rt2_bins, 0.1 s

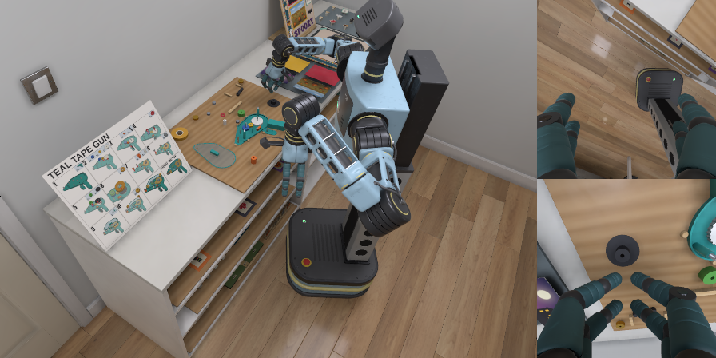R 357 -374 93, 17 -15 -97, 64 77 -1, 9, tips 18 -13 131, 19 13 131, -19 13 131, -19 -13 131. L 302 329 297, 0 0 -100, 0 -100 0, 112, tips 19 66 131, 19 -66 131, -19 -66 131, -19 66 131. Base. Camera 395 1033 1064, -3 -66 -75, -100 -2 6

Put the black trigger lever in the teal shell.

0 129 127 129 129 128 140 233 128 128 128 128 128 128 128 128 128 128 128 128 128 128 128 128 128 128 0 128 128 128 128 128 128 128 128 128 128 128 128 128 128 128
